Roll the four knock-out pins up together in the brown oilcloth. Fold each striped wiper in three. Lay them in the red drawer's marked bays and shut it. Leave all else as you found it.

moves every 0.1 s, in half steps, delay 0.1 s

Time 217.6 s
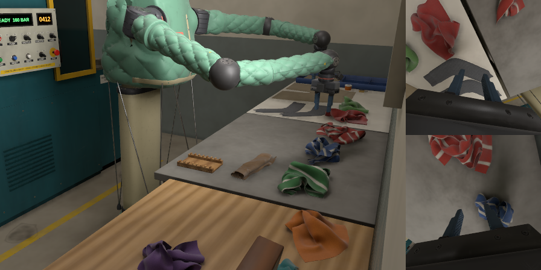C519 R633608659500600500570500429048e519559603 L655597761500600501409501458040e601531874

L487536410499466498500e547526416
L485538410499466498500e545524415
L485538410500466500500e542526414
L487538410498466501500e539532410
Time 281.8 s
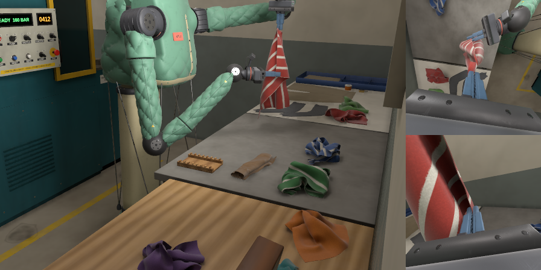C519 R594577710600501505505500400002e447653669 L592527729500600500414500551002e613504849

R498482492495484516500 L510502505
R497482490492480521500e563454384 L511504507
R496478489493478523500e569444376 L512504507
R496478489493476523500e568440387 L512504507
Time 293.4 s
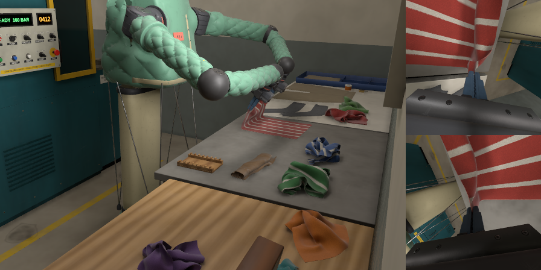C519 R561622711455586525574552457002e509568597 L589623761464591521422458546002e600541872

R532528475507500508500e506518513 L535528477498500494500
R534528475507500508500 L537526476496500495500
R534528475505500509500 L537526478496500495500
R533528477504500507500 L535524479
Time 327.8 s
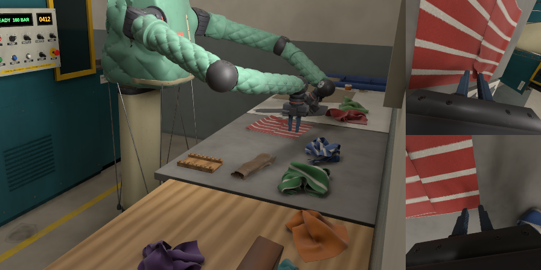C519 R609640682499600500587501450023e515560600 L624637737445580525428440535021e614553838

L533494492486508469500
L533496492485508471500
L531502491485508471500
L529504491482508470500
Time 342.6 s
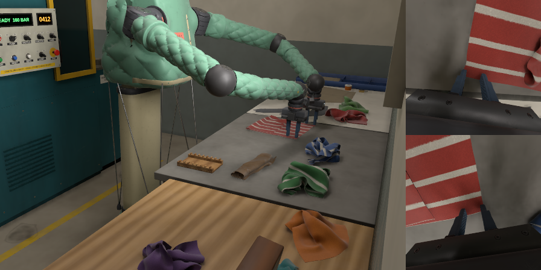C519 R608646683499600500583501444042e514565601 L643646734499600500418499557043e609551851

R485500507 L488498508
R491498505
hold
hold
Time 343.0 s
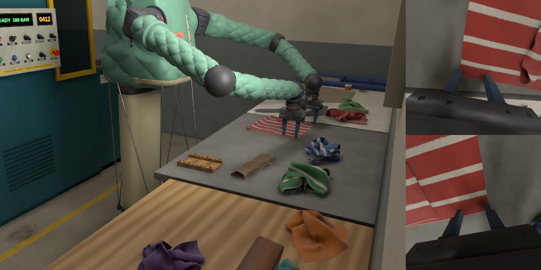C519 R606646684499600500583501444050e514565601 L641646736499600500418499557050e609551852

hold
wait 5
R498500499 L498500499
R499504498 L495502497
L495502497
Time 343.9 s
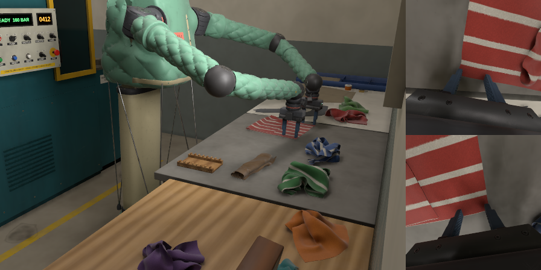C519 R606647684499600500583501444050e514565601 L641646736499600500418499557050e609552852

hold
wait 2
R498498499 L498498499
R498500499 L498500499
R498504499 L498502499
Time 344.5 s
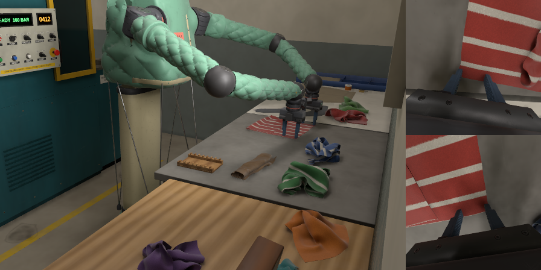C519 R606647684499600500583501444050e514565601 L641647735499600500418499557050e609552851

R498504501 L498504501
R498504501 L498504501
L498504501
hold
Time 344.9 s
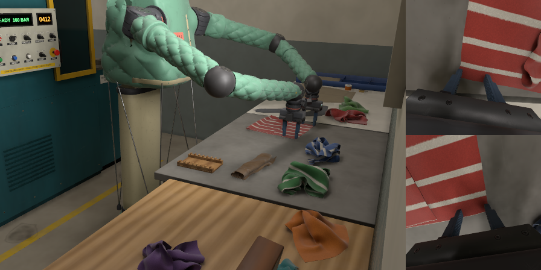C519 R606647683499600500583501444050e514566601 L641647735499600500418499557050e609552851

hold
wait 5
R496504499500500500500
hold
hold
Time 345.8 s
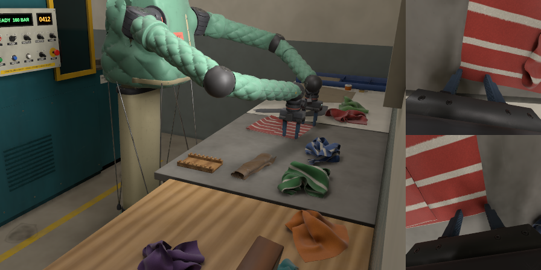C519 R606647683499600500583500444050e514566601 L641647735499600500418500557050e609552851

hold
hold
R496504501500500500495 L496502501502500499495
R494504502 L494502502
R492504502500500500490 L492504502500500500496
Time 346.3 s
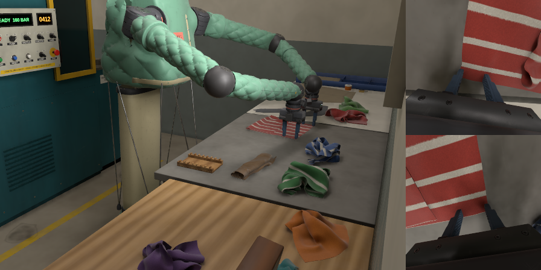C519 R606647684500600500583500444045e514566601 L641647735500600500418500557045e609552851

R490502503 L493504504
R490504503501500502497 L491502505501500502496
R492504502 L491502505
R492504502500500500496 L493504504502500499496
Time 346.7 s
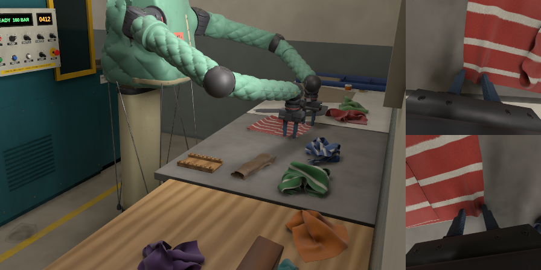C519 R605647684499600500583501444037e514566601 L640647736499600500418499557037e609552852

R490504503 L493504504
R490504503500500500496 L491502505500500500496
R492504502
L492504502
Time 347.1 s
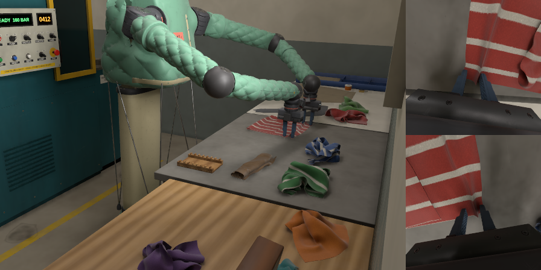C519 R604647685500600500583500444029e513566601 L639647737500600500418500557029e608552853

R494504502
hold
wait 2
R496504499501500502495 L494504502502500501495
R494504502 L492502502
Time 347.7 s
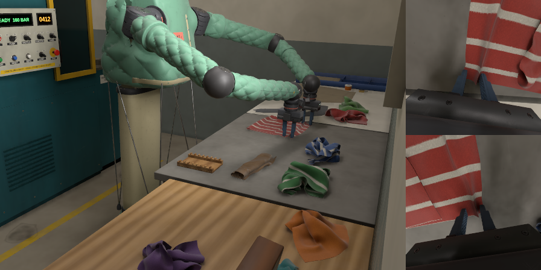C519 R604647685500600500583500444029e513566601 L639647737500600500418500557029e608552853

R492504502500500500490 L492502502500500500490
R490504503 L492504502
R490504503500500500497 L492504502500500500497
L490502503
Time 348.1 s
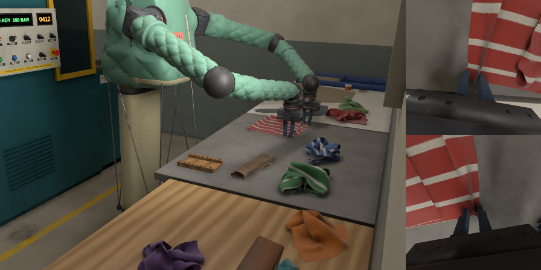C519 R604647685500600500583500444019e513566601 L639647737500600500418500557020e608552854

R492504502500500500496 L491504505502500499495
R490504503
R490504503500500500496 L493502504501500502496
L493504504
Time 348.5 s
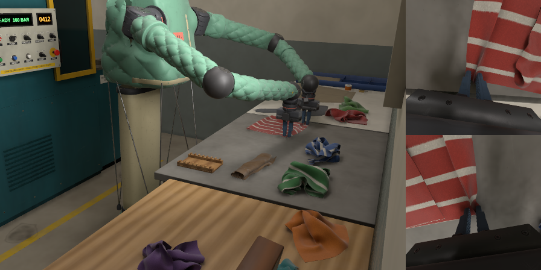C519 R603647686500600500583500444012e513567601 L638647738500600500418500557009e608552854

R492506500501500502494 L493504504500500500497
R492504502501500502494 L493502504
R492504502 L493502504
L492502502
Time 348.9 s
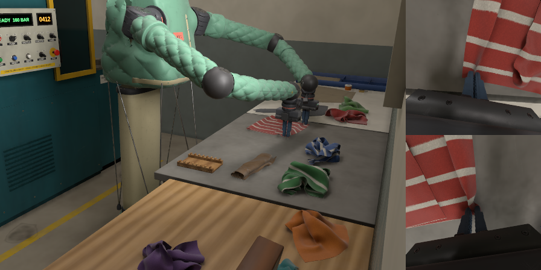C519 R602647687499600500583501444008e513567601 L637647738500600500418500557003e607552855

R494504500 L492504502
hold
L496502501
hold
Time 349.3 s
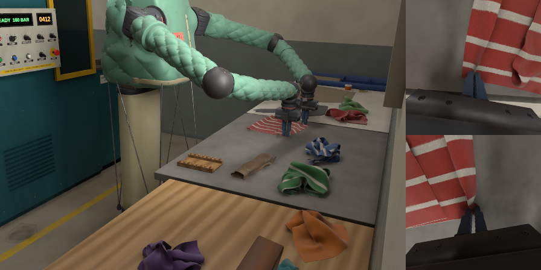C519 R602647687499600500583501444008e513567601 L637647738500600500418500557003e607552855

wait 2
R496502499 L496500501
R496498499 L497496503
R495492497 L499490502
R495488497499500498500 L499484502
R496482499497500497500 L496478501499500498500
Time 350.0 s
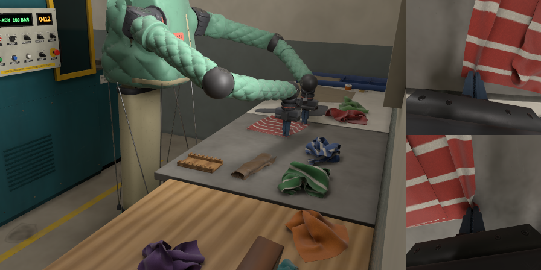C519 R601647687499600500583501444003e513567600 L637647739499600500418499557003e607552855

R492480502497500497500 L493476504499500496500
R489476505496500495500 L491474505498500494500
R485476507496500493500 L487474506496500493500
R485476507495500491500 L488474508495500491500
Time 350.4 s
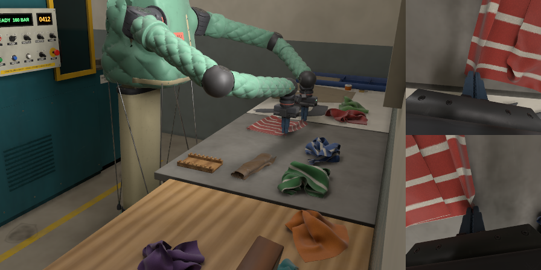C519 R600642688503600498583496444003e512564599 L635642740503600498418503557003e606550859

R485478507493502492500 L486476509495500491500
R489480505494500494500 L489480505496500493500
R492486502496500495500 L493486504496500495500
hold
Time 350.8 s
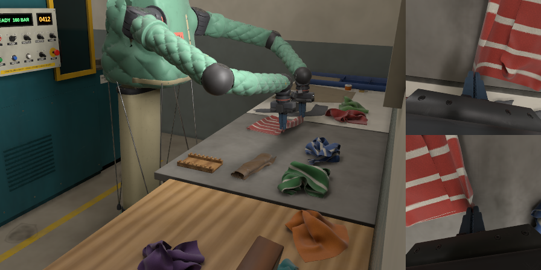C519 R598639689508599494582490444003e512563598 L633638741508600495418510556003e604548863

R496498499
hold
hold
R490492503497500497500 L491494505498500494500
R484488509493500492500 L484488509495500489500
